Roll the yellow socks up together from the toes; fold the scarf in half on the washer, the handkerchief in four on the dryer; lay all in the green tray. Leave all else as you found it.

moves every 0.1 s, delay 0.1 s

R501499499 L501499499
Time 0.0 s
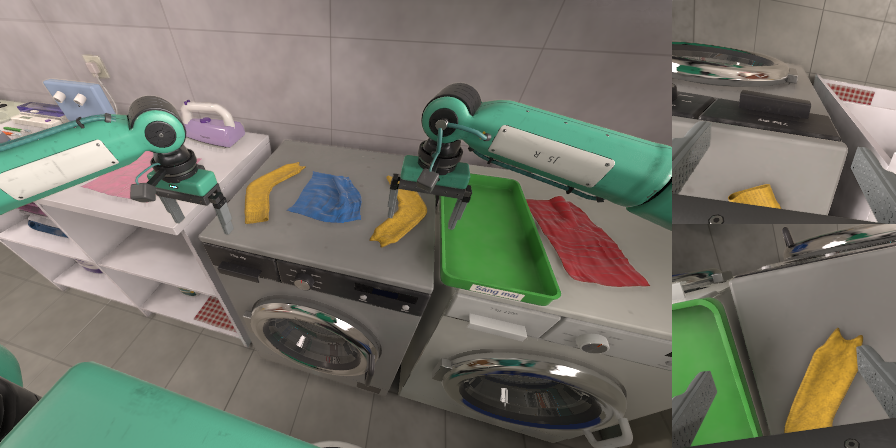C544 R545596350500600499404500527110e620550296 L431601352500600500404500528110e357559298 E516543

R500499498
R498500497500500502500
R494500496499501504500e500501500
R490501495498502507500e500500500
R485501494498503510500e502503499
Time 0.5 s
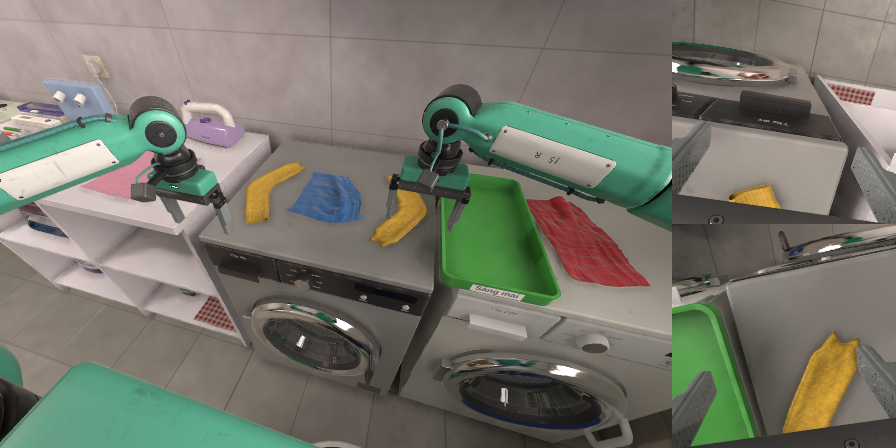C544 R543596350496600498404497529110e620550296 L431601352500600500404500528110e357559298 E516543

R481501492497504513500e502504499
R477499490496505515500e502504499
R473496488494506518500e505506497
R470493488493508520500e506505496
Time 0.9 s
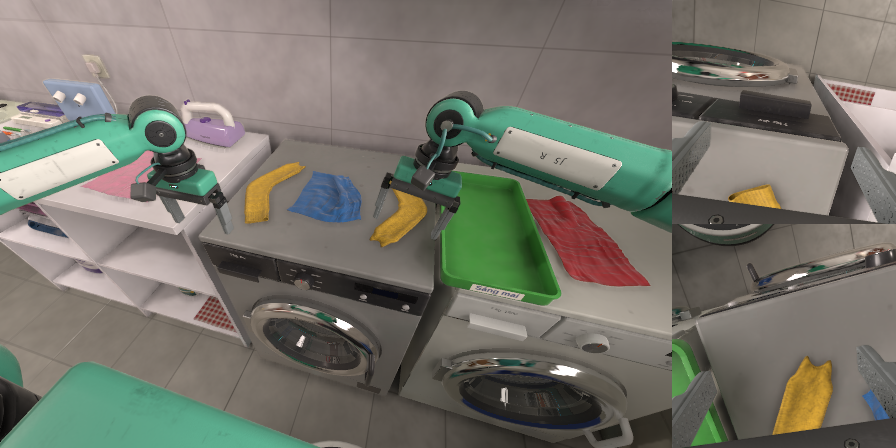C544 R533597346475597493409479536110e622552295 L431601352500600500404500528110e357559298 E516543

R468490488491510522500e506506496
R467484489490512524500e506506496
R466479490488514526500e507506495
R468474493485517527500e508507494
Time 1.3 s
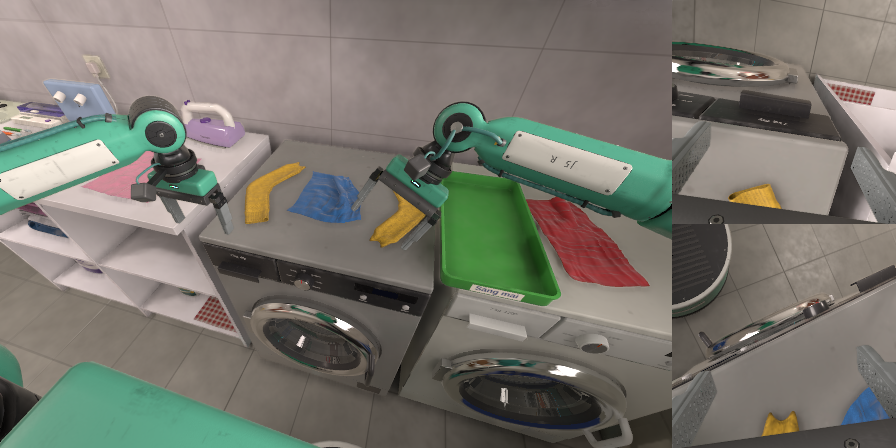C544 R518592341443581487428457554110e625554292 L431602352500600500404500528110e357559298 E516543

R470468498483519529500e509508493
R475463503481521529500e509509493 Le501501502
R482460510478523529500e509510493 Le501502502
R489460517475525529500e509510492 Le500501502
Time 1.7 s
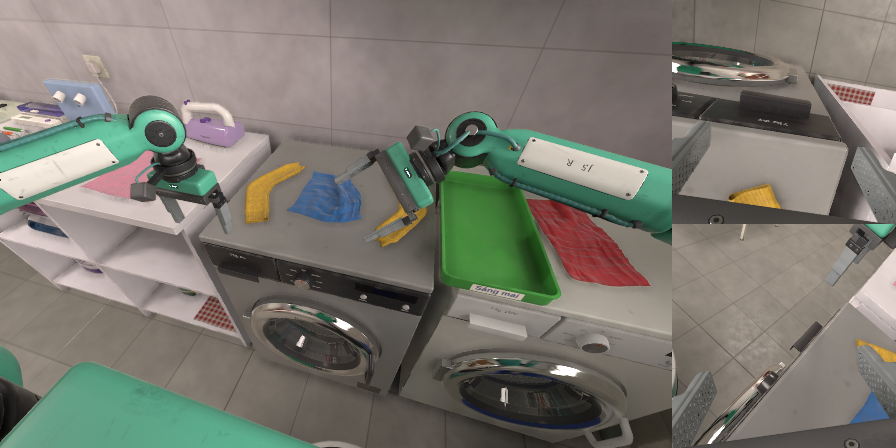C544 R506577342411546492469455584110e629556289 L431601352500600500404500528110e357560298 E516543

R498463525473527529500e510510492
R508467533470528528500e509510492
R517475538468529527500e509510491 Le501502502
R524483543466530526500e507510493
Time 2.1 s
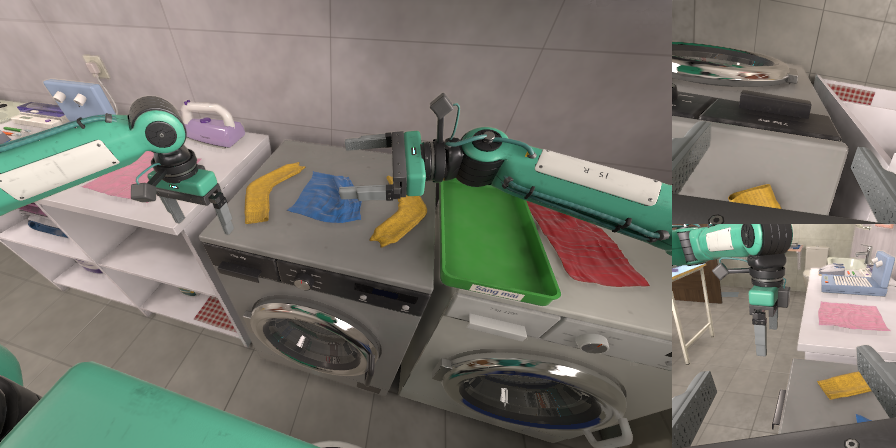C544 R506562355403508521521495598110e634559285 L431601352500600500404500528110e357560298 E516543

R525487546464529525500e502505498
R522489546463527524500
R520495543463526522500
R521504538462526521500e491495508 Le501501503
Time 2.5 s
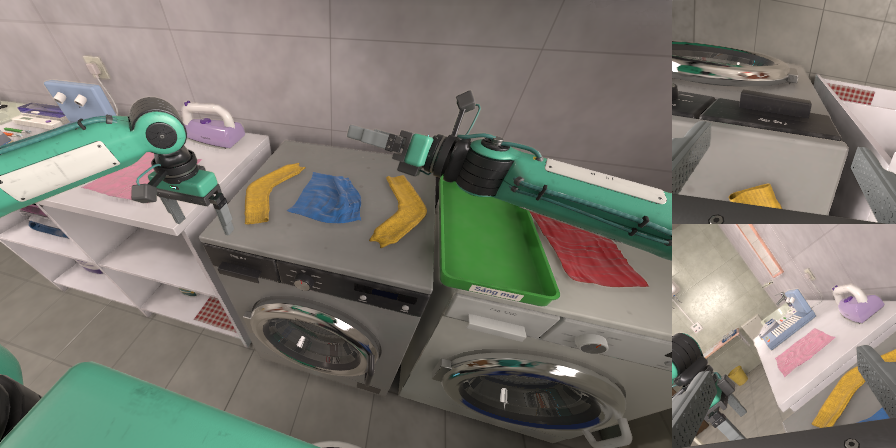C544 R516558376420499560549557566110e633558286 L431602352500600500404500528110e357560298 E516543

R521514530462525519500e491498509 Le501501503
R521524522462524517500e491495508 Le501502502
R525529514463524514500e493492506
R531534506463525511500e495493504
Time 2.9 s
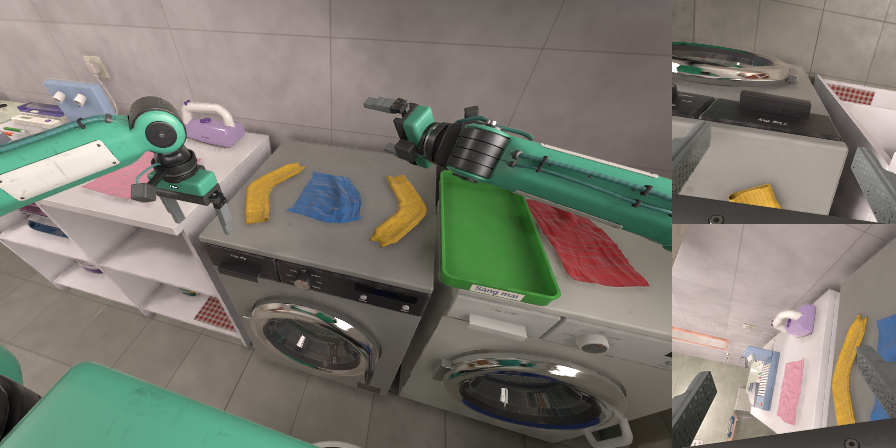C544 R525565389445523580541591502110e630556289 L431601352500600500404500528110e357560298 E516543

R537536497464525508500e497491502
R544537489465524504500e503491497
R552532482468522500500e506493494
R557529476471520497500e510495490
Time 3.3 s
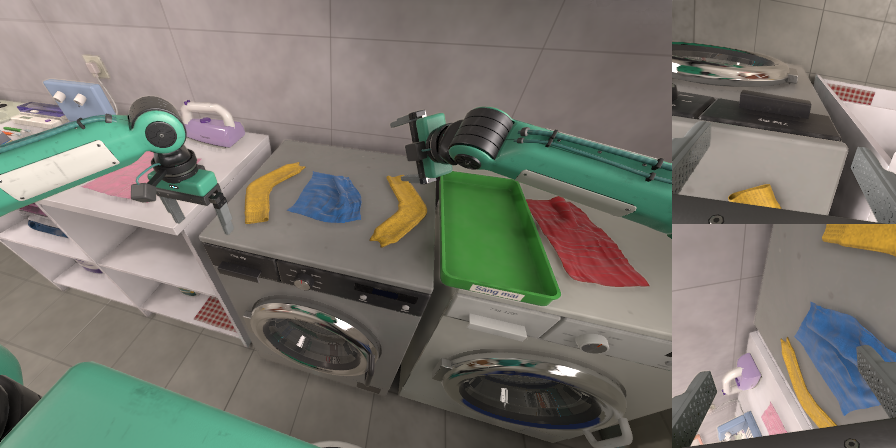C544 R543582387471562573521578442110e632553287 L431602352500600500404500528110e357560298 E516543

R556525471473517496500e511497489
R552519467474515496500
R546514465476513496500
R539510464478511497500
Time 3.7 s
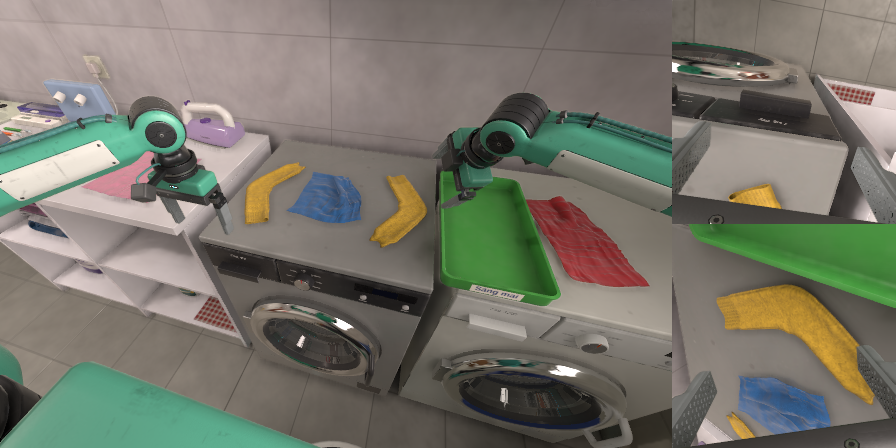C544 R566592374491588547505547412110e637551281 L431602352500600500404500528110e357560298 E516543

R534507464479509497500
R529504467482507498500
R524501470484505499500
R519499473486504499500
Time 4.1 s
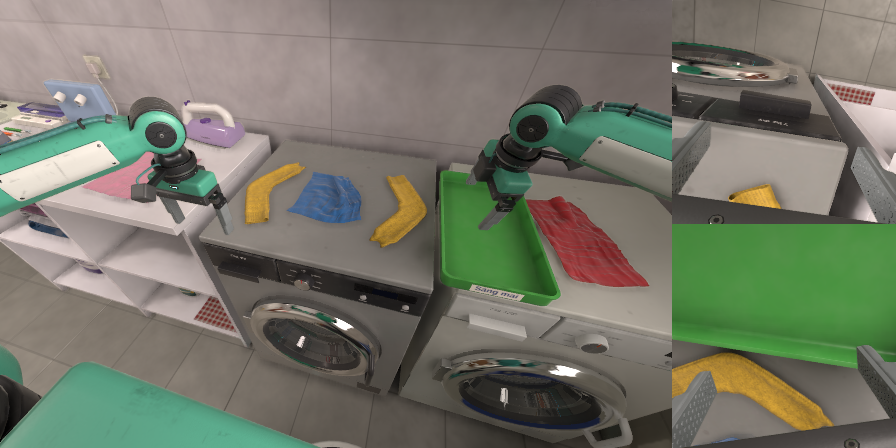C544 R580595359498598519494519402110e641550277 L431602352500600500404500528110e357560298 E516543

R515497477488504499500
R511497482491503499500
R509498487494501499500
R506499492496501500500
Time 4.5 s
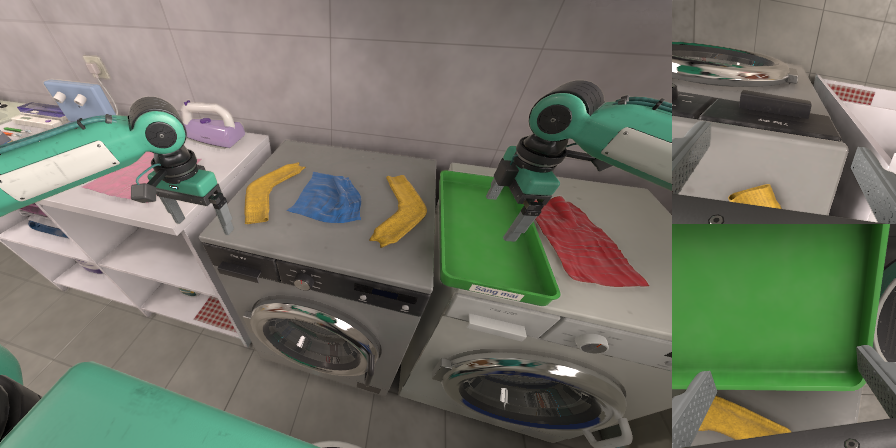C544 R586594350500600503490503401110e642549274 L431602352500600500404500528110e357560298 E516543

R503499496
hold
hold
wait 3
R500499498
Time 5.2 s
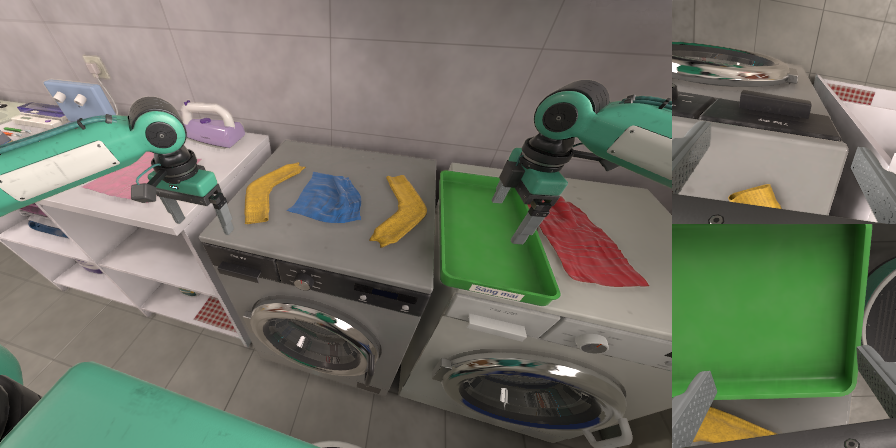C544 R587594349500600500489500401110e643549274 L431602352500600500404500528110e357560298 E516543

hold
R501499498
hold
hold
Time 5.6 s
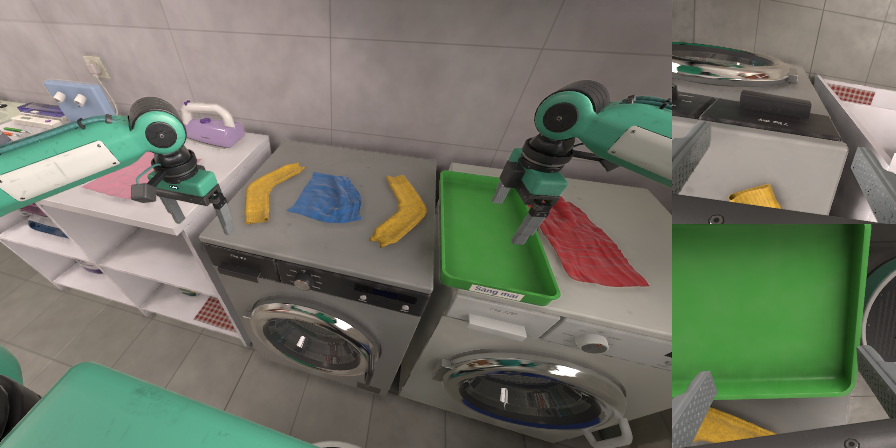C544 R587594349500600500489500401110e643549274 L431602352500600500404500528110e357560298 E516543

B501501500
B504506500
R500499499 L500499499 B510516500
B517527500
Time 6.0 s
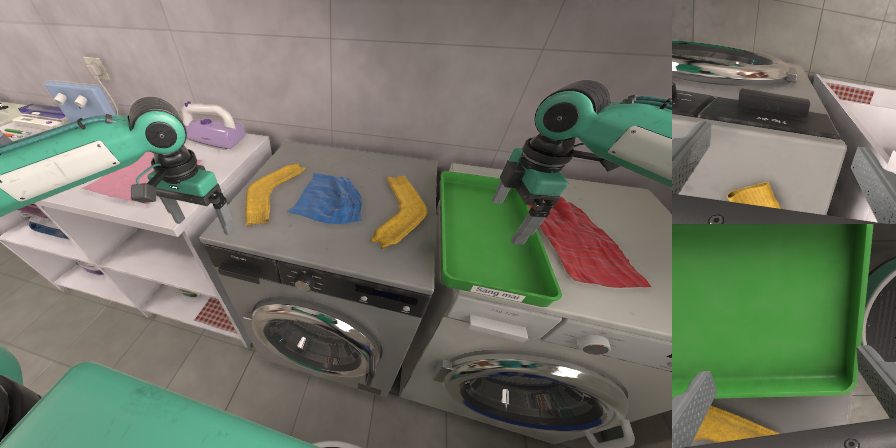C543 R587594349499600500489500401110e642549275 L430601352499600500404499528110e356560300 E516543

B524536501
B529543501
B531548500
B533551500
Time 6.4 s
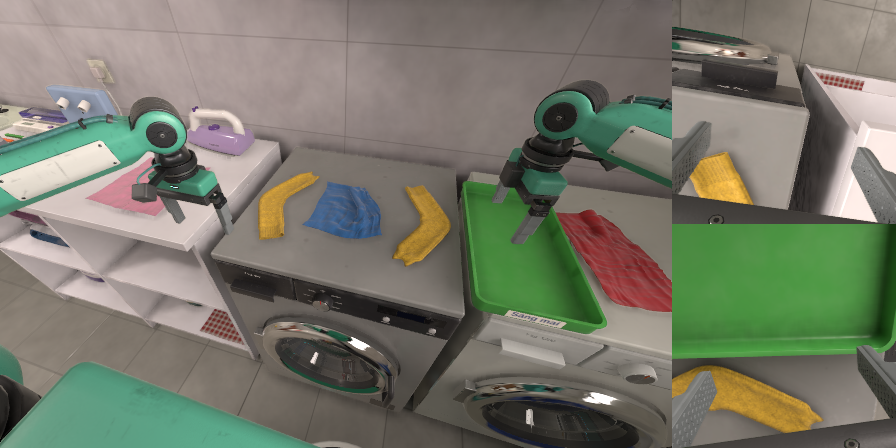C544 R587594349500600500489500401110e642549274 L431602352499600500404500528110e357560298 E516543

B534551501
B532549501
B530546501
B526540500
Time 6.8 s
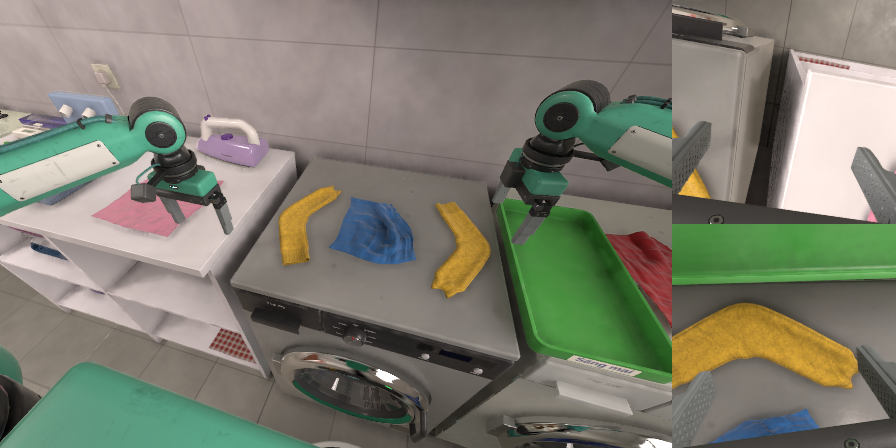C544 R587594349500600500489500401110e643549273 L431602352500600500404500528110e357560298 E516543

B521532500
B514522501
B508512501
hold
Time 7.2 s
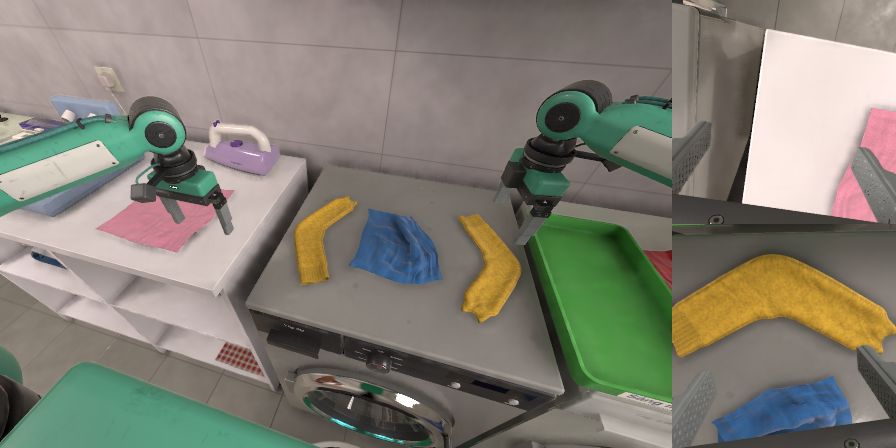C544 R588594348500600500489500401110e644549273 L431602351500600500404500528110e358560297 E516543

hold
hold
hold
hold
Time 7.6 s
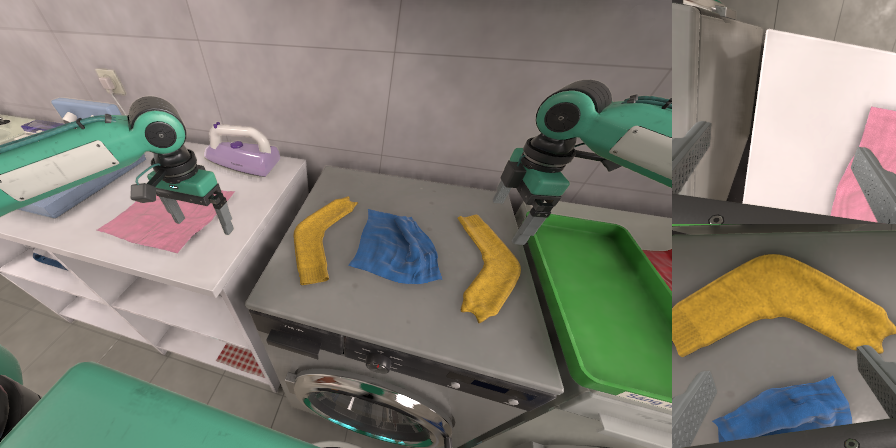C543 R587594349500600500489500401110e643549274 L431601352500600500404500528110e357560299 E516543

L500499499 E492501
E471503
R502499498 E447505
E437507
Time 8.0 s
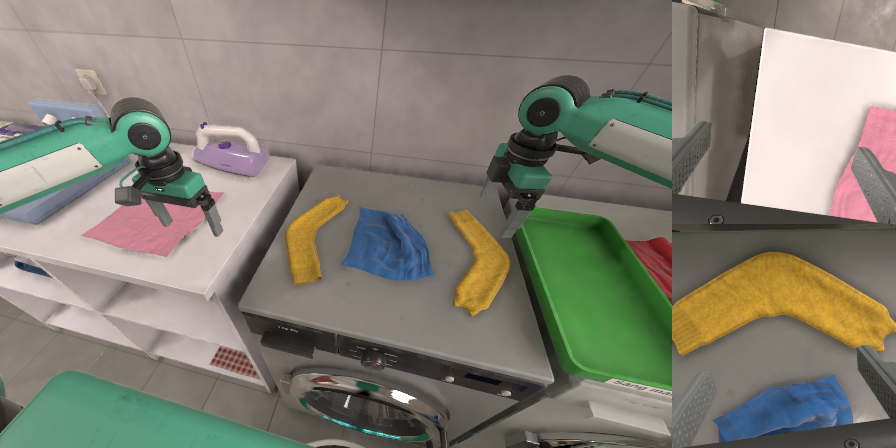C544 R574594357500600500499500400110e637548288 L418601344500600500402500518110e350560283 E510544

E448505
hold
hold
hold
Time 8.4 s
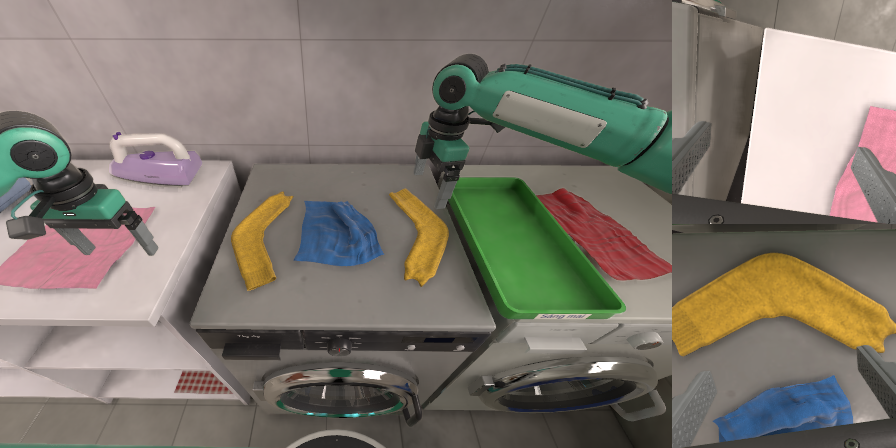C545 R551593368500600500517500401110e625548311 L399601327500600500400500500110e343559256 E500545

hold
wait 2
R500499499500500500489 L502499499500500500490
R500499501 L509499499500498500500
R500500503500499500479 L518499500500496500484
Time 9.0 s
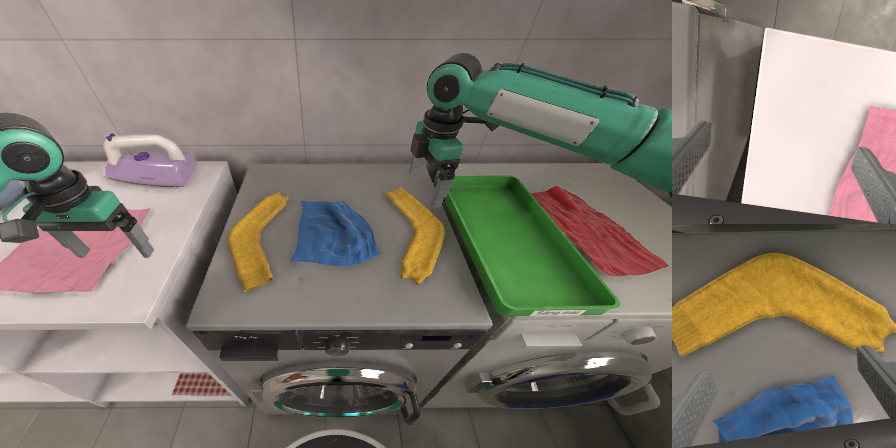C545 R550593368500600500517500401100e624548312 L399601327500600500400500499100e343559256 E500545

R501501507500498500500 L531499500500494500500
R500502510500497500489 L543499500500491500490
R500502512500497500500 L550499500500490500500
R499502513500497500489 L552499500500489500491
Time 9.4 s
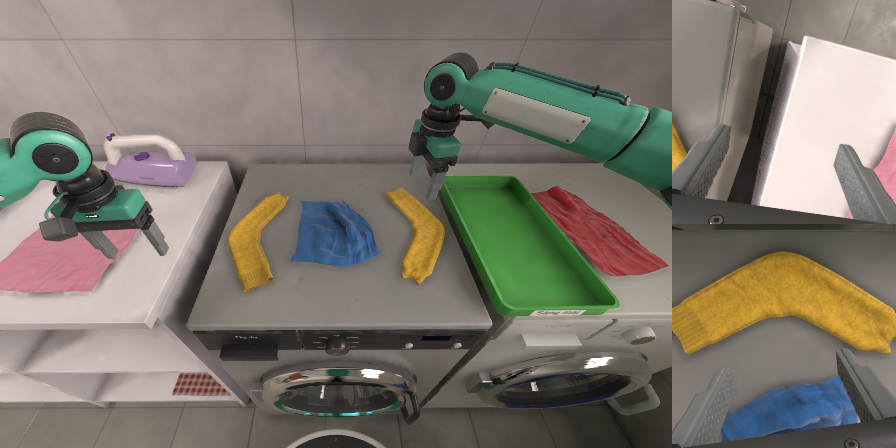C545 R549594372500600500521500402078e621549314 L414601328500600500401500488080e347560269 E500545

R499502513501497500500e492502505 L553499500500489500500e523500546
R499503512501498500490e491501506 L553500500500489500490e526499546
R499503512500497500500 L553500500500489500500e530500546
R499504513500497500489 L552501500500489500490
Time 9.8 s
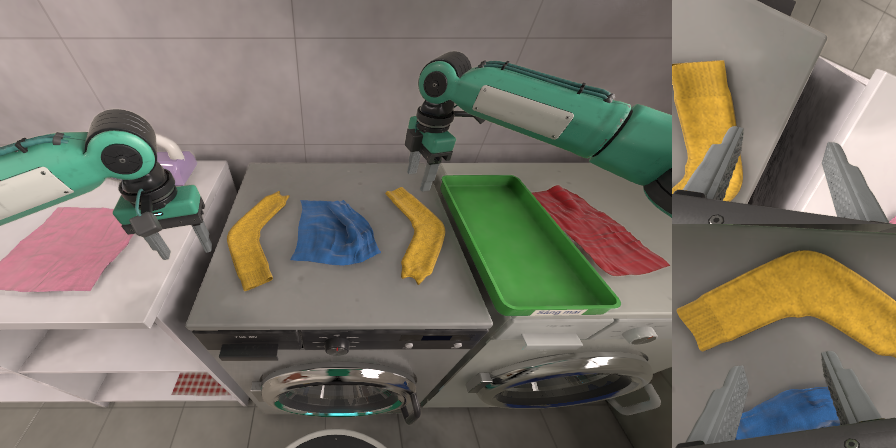C545 R548596378500600500525500403057e617549316 L438601328499600499404499471061e359560290 E500545

R499505513501497500500 L552503500501489499500
R499505513501497500500 L552503500501489499500
R499505512500497500500 L552502499500489500500
R499506512500497500500 L553502500500489500500
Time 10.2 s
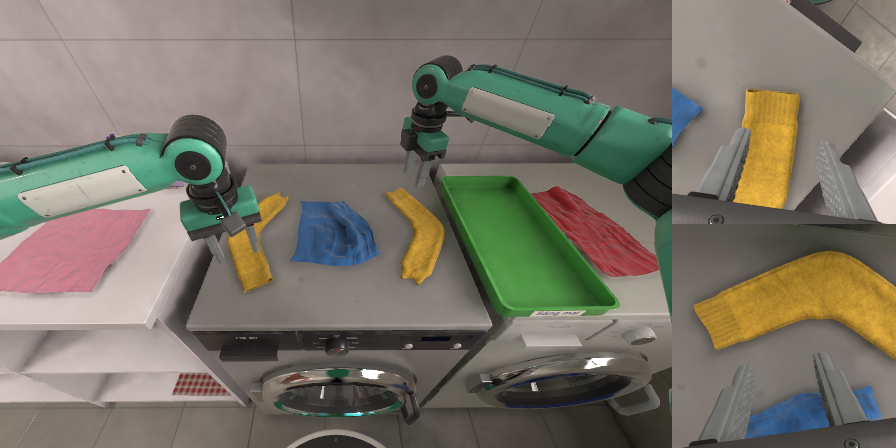C545 R548598385500600500529500404046e613551319 L461603329499600500410499456051e376562308 E500545

R499506512500497500500 L552503500500489499500e545501532
R499506513500497500497e488504506 L552504500500488499500e545499528
R498506513501497500500e488500506 L552504500500489499500
R498506512501498500500e488501506 L552504500501489499500
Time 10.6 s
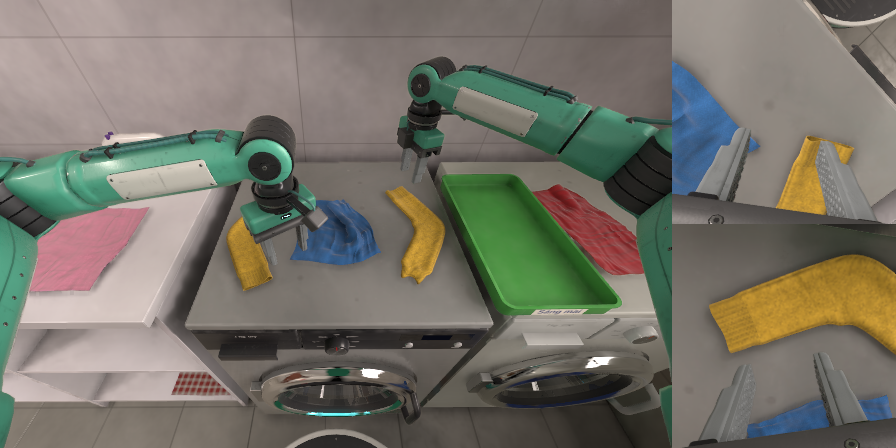C545 R547601390500600499534499406043e609551321 L484604329500600499420499440051e396561321 E500545

R499508512500498500500 L551506499500489500500
R498507513500497500500 L551505500500489500500
R498509512501497500500 L551506500501489499500
R498509512501497500500 L551506500501489499500
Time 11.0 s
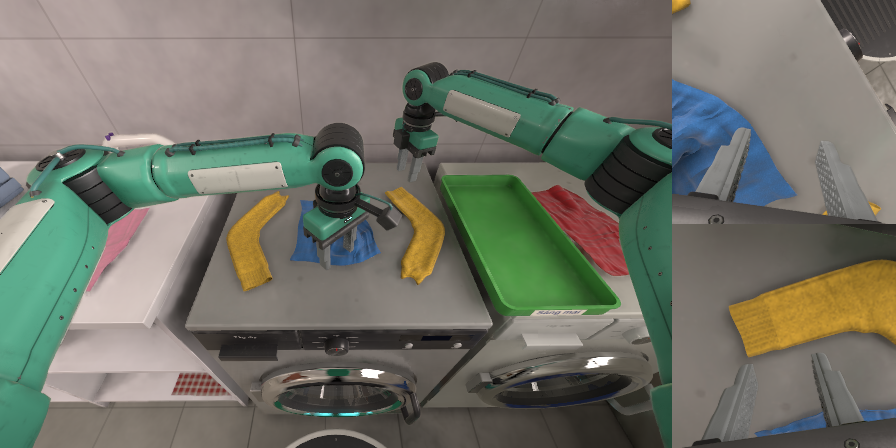C545 R546605397500600499538500407043e604553323 L507607330499600499431499427051e419562329 E500545

R498509512500497500500 L551507500500489500500
R498509512500497500500 L550507500500489500500
R498509512501497500500 L548507500500490499500e547502501
R498509511501498499500 L544507500501491499500e540500499
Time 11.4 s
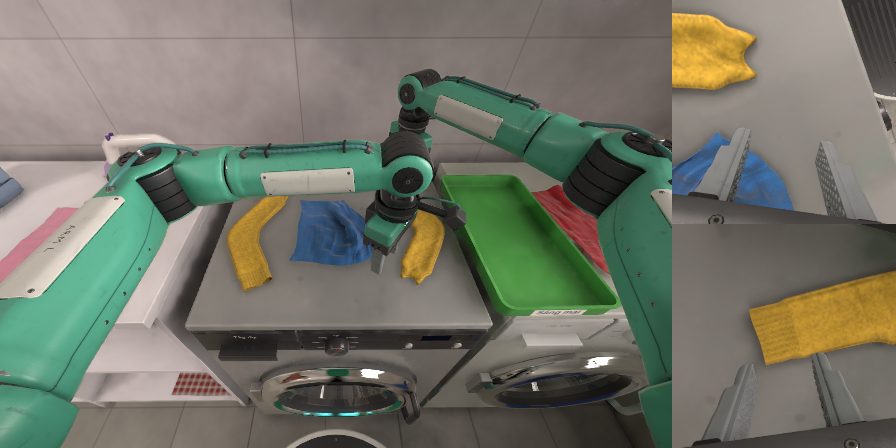C545 R546610403500600500542500409043e598555325 L530610331499600499445499417051e441563331 E500545

R498507508500498499500 L533505500501493499500
R498504504 L520503500500495499500
R498500501 L508500500
hold
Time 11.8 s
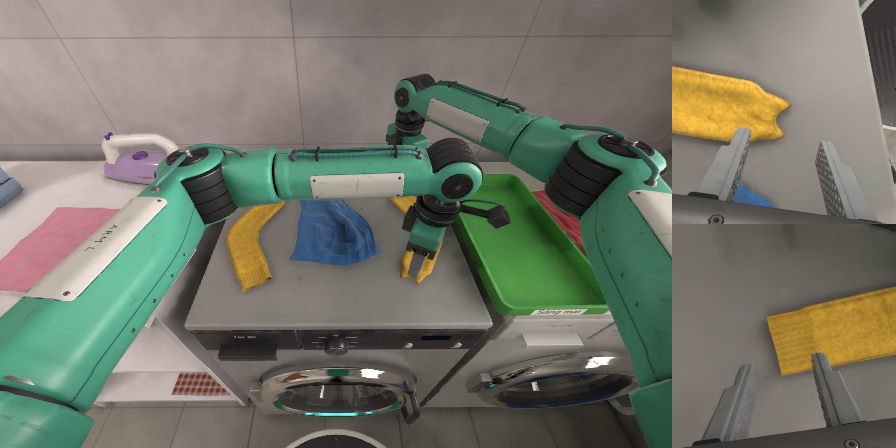C545 R545612406500600499544499410043e594557327 L543612331500600499453499412051e451563330 E500545

L499499499
hold
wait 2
R499498499 L498499499
R498498499 L498498498
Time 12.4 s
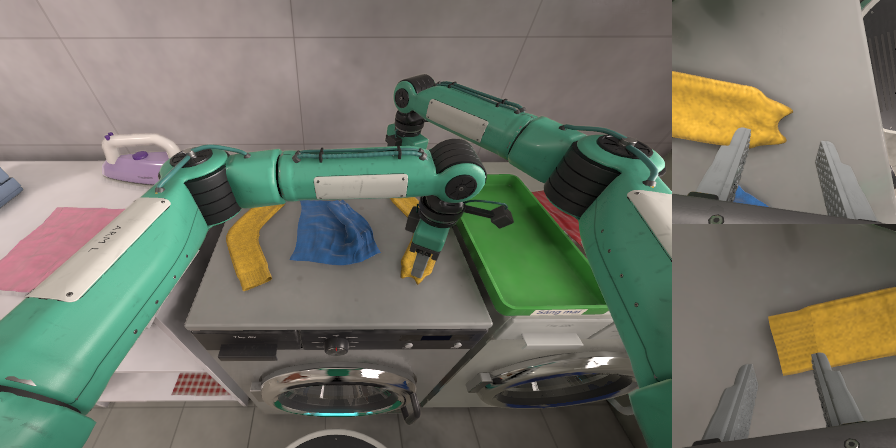C545 R545612406500600500544500410043e595557327 L543612331500600500453500412051e451563330 E500545

hold
hold
hold
R500504499 L499505500
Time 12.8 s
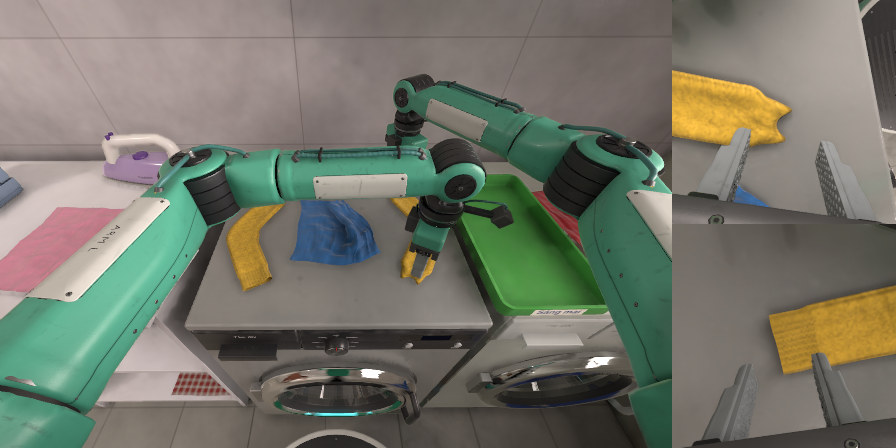C545 R545612406500600500544500410043e594557327 L543612331500600500453500412051e451563330 E500545

R500510500 L499512502
R500518501 L499519503501500500500
R500523501501500501500 L500523504
R500522500e496510502 L500523503
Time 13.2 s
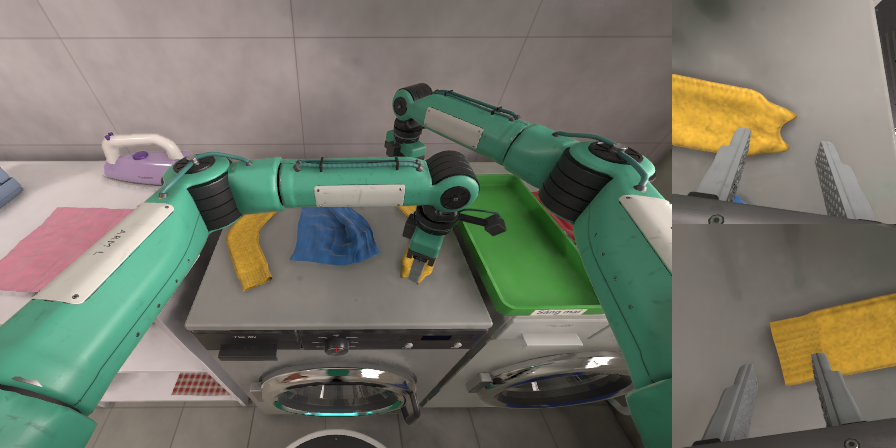C545 R545620407500600500544500410043e594561327 L543620333500600500453500412051e451567330 E500545

R500517500 L500518500
R499511499 L499511499
R499507498 L499507499
hold
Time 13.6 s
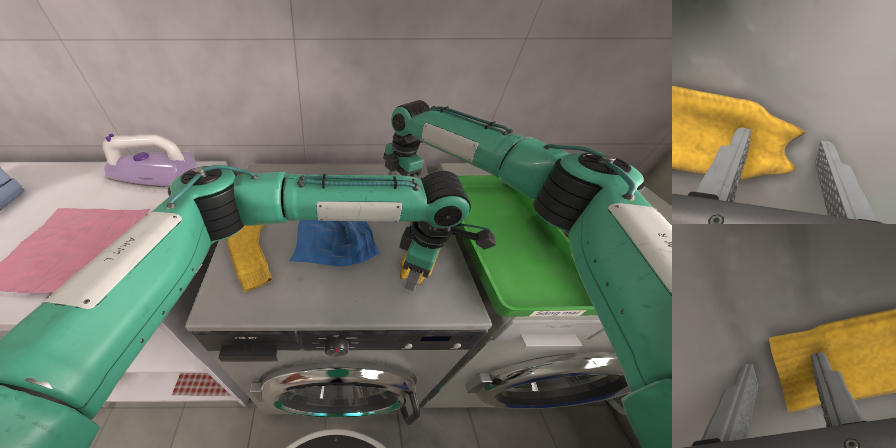C545 R545627407499600500544501410043e594564327 L543627333500600500453500412051e451571329 E500545

L499500499
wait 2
R499500499 L499500499
R499501499 L499501499
R499502499 L499502499
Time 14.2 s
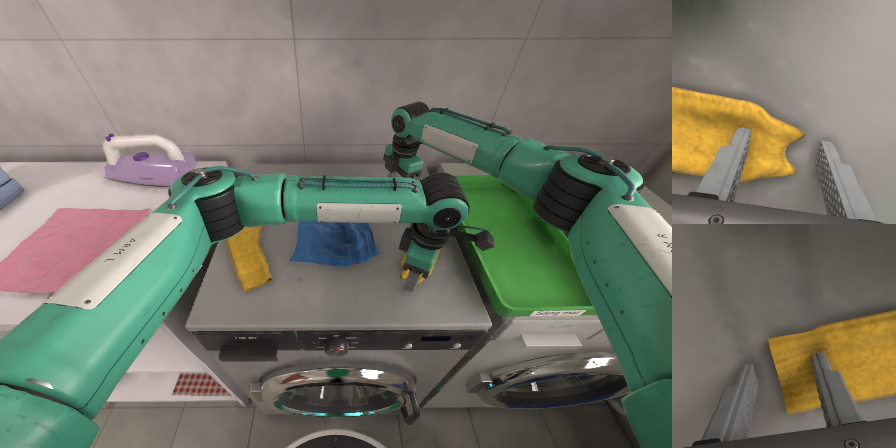C545 R545628407499600500544501410043e594564327 L543628333500600500453500412051e451572329 E500545

R499502499 L499502499
hold
hold
R501502496500500500486 L501502503500500500482
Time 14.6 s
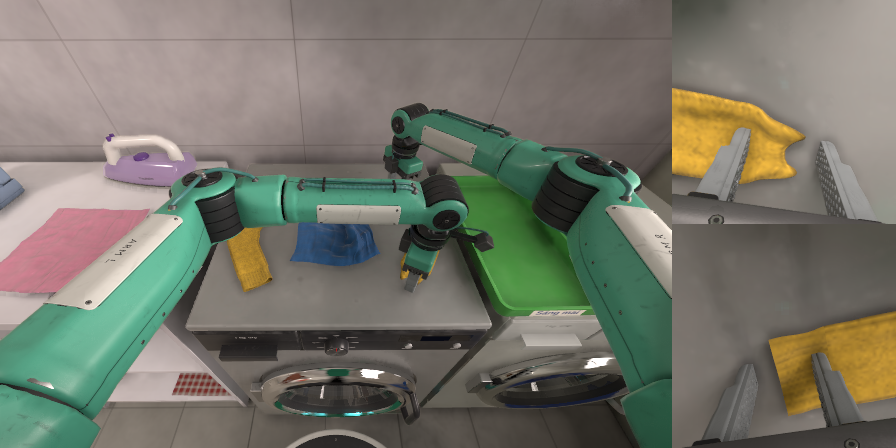C545 R545628407499600500544501410043e594565327 L543628333500600501453501412052e451572330 E500545

R502503492500500500472 L503504506500500500465
R503502491 L504503507
R504502492500500500492 L504503506499500501490
R503502492500500500492 L504503507499500500492
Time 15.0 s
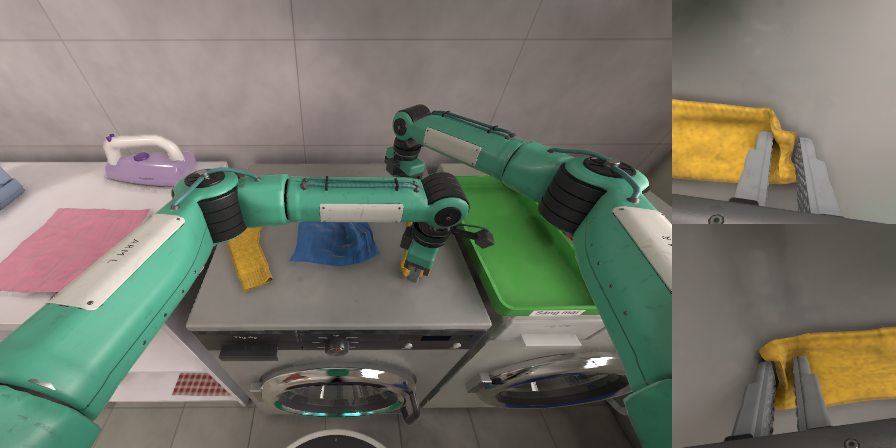C545 R547628405500600500544501410006e598565326 L545628336500600501453501412016e453572329 E500545

R503503492500500500495 L503504507499500500491
L502503505499500500492
R501502497
L499503500500500500495
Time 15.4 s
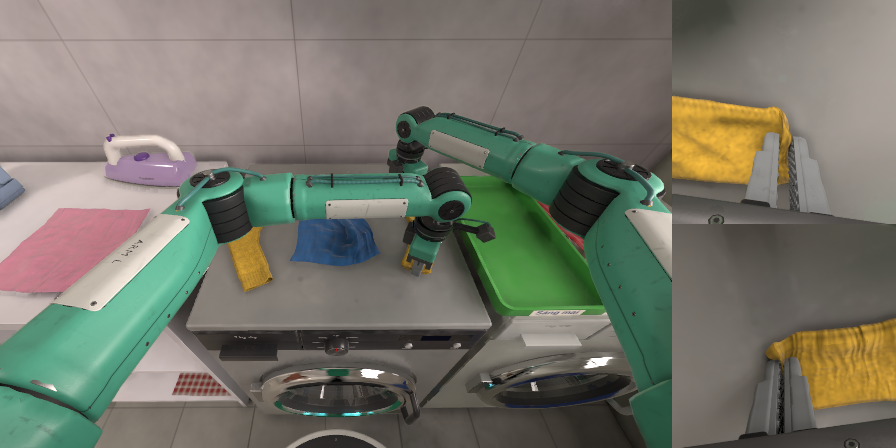C545 R548628403499600501544501410002e600565325 L546628339500600500453500412005e455572329 E500545

hold
hold
hold
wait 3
R500494498 L499495499
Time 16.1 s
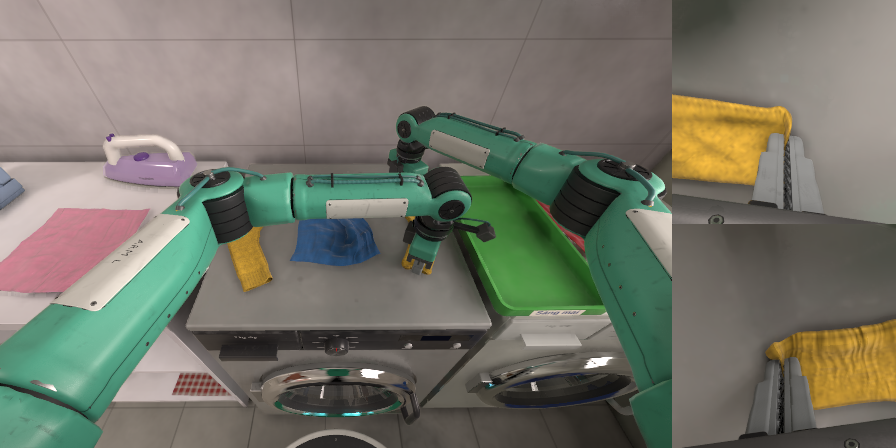C545 R548628403499600500544501410002e600565325 L546628339500600501453501412002e455572329 E500545

R500485498 L499486499
R499470498 L498471499
R498459496500501500500e500480502 L495460499500502500500e499476503
R499457495500505500500e498478502 L487458499500506500500
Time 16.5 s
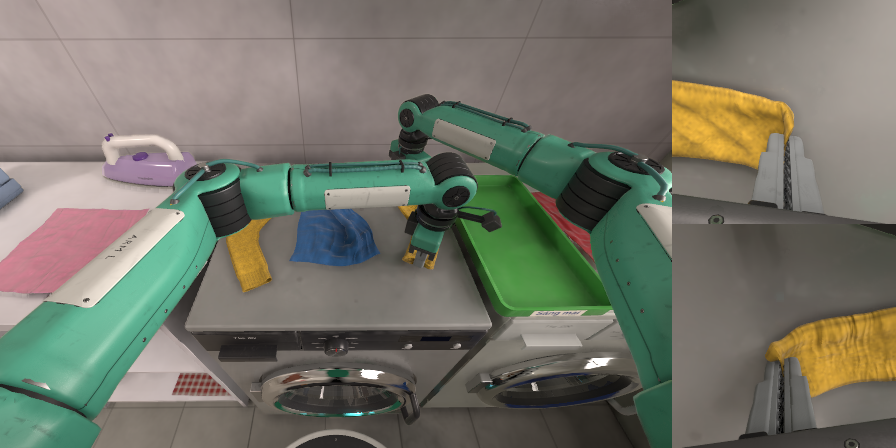C545 R548616401499600500543501410002e601558324 L546617339500600501452501412002e454565329 E500545

R499462495500510500500 L478462500500510500500
R498469495500515500500 L468469501500514500500
R498474493500518500500 L459475503500518500500
R497478491500520500500 L454479504500521500500
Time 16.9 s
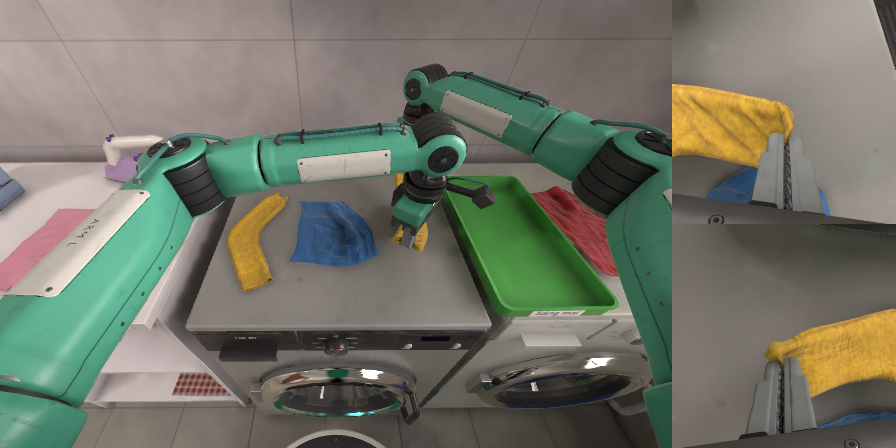C545 R548603400499600500523501403002e603552323 L532603340501600501435501424002e441558331 E500545

R497483489500522500500 L453483505500522501500
R497488487500523500500e503494499 L452487507500522501500
R496491484500523500500e504493498 L452492510499523501500
R493495482500524500500 L453495512500524500500
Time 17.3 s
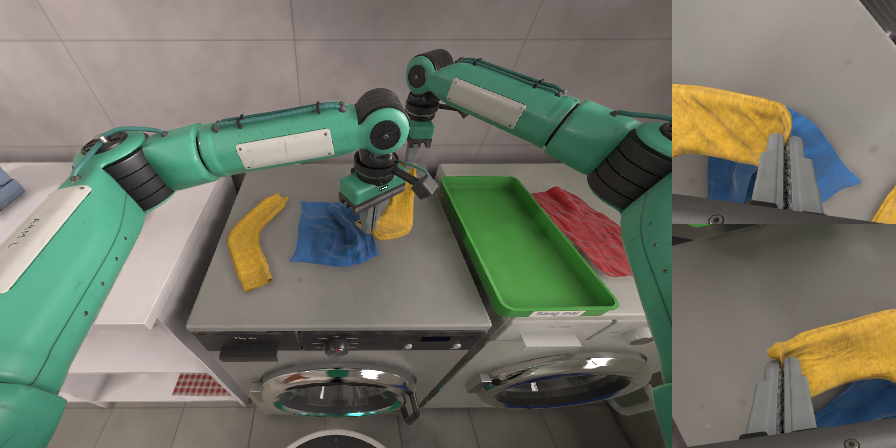C545 R546597394500600501489501401002e606549322 L512597343500600500413500451002e422557329 E500545

R492498480499524500500 L453498514500524500500
R490498478499524500500 L454499516500525501500e461499489
R488499476500525500500 L455499518500525501500
R486499474500526500500 L457499520500525500500
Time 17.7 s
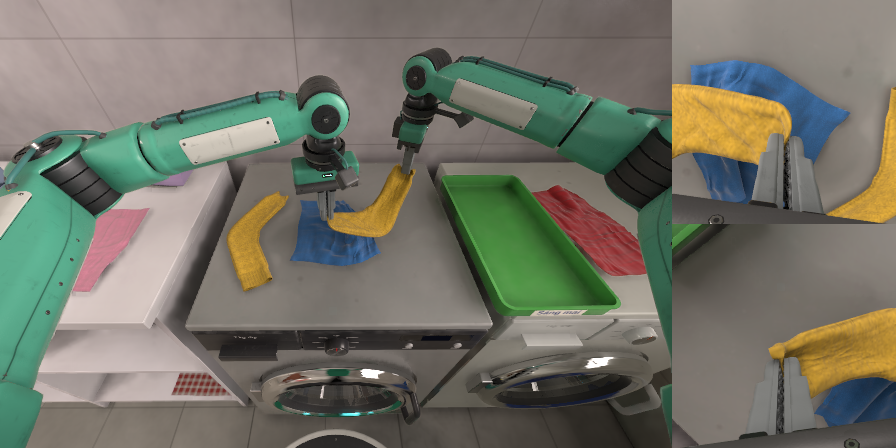C545 R542596385500600501453501412002e610548320 L491596350500600500401500487002e404557324 E500545

R485499473500526501500 L459500522500526500500
R482500472500525501500e502498499 L462499522501526500500
R479500470500526500500 L464499523501526500500
R476499470500526500500 L467499524501525501500
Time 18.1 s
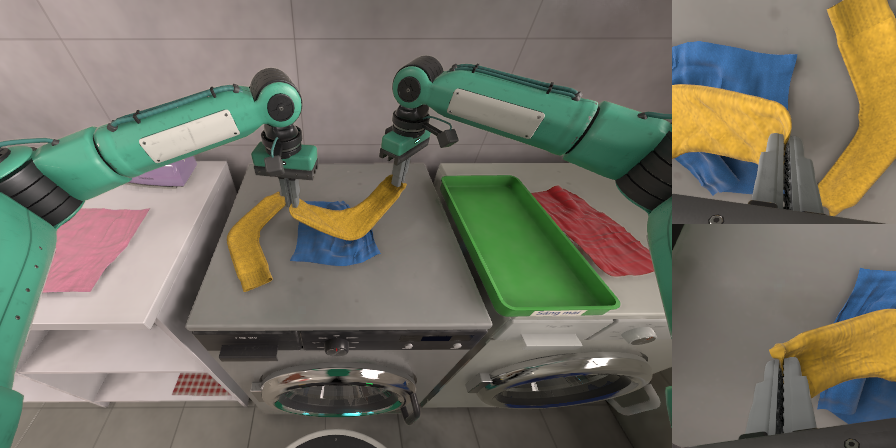C545 R535597373500600501422501437002e611548319 L474597360501600500404501526002e393558319 E500545

R474499470499525501500 L470499525500525501500
R472499471499525501500 L474499524500526500500
R469500470500526500500e485497507 L476499524501526500500
R466499471500526500500e481494508 L478499523501525500500
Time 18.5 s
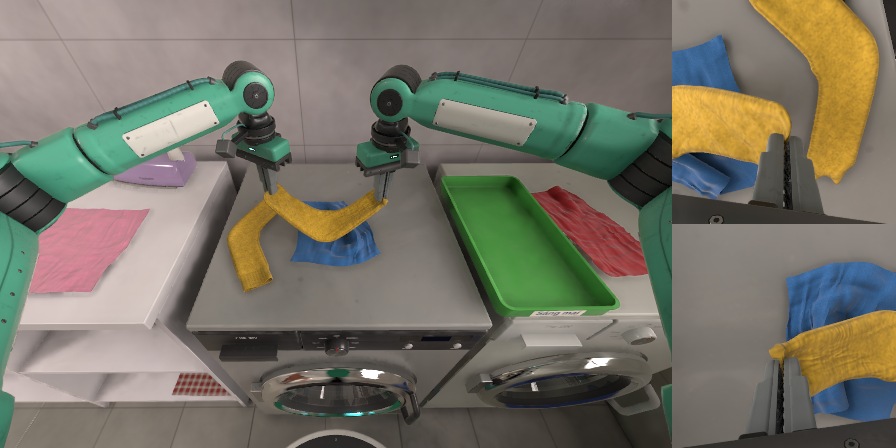C545 R522597360500600501404500471002e607547321 L461597372500600500421500561002e389559317 E500545

R463499471500526501500e478495509 L480498522501525500500
R461499472500526501500e474496510 L483499522501526500500
R460499474500525500500e468496511 L486499521501526500500
R458499475500525500500e464496511 L488499519501525501500
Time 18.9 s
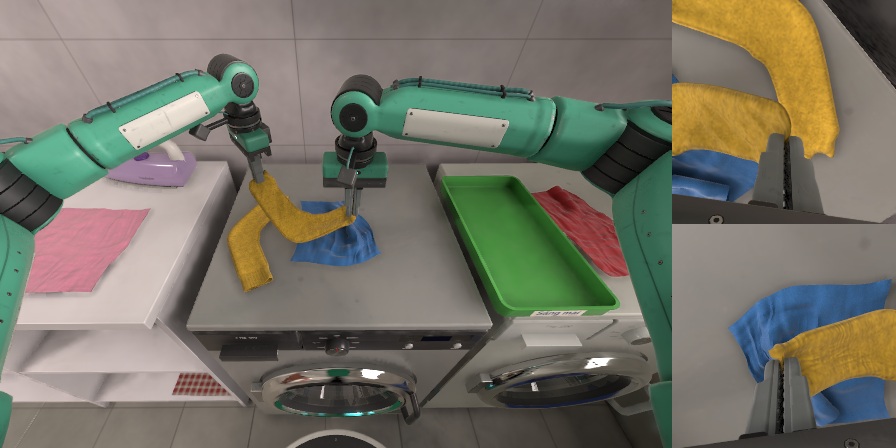C545 R505596348500600501400500510002e595544326 L453597382501600500450500587002e389558317 E500545

R456500477500525501500e462497510 L490499516501525501500
R455500479500524501500e461495508 L493499514501525500500
R455500481500524501500 L494500513500524500500
R454501483500524501500 L495501511500523500500e507498504
